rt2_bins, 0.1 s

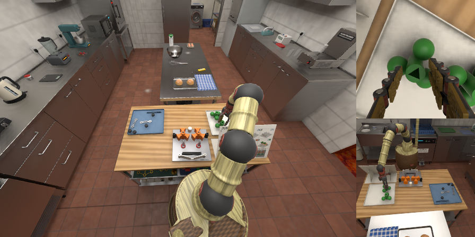R 479 -504 899, 0 0 -100, 99 16 0, 49. Base. Camera 47 152 1793, 57 -26 -78, -42 -91 0

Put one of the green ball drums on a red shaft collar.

0 128 128 128 128 128 128 237 128 128 128
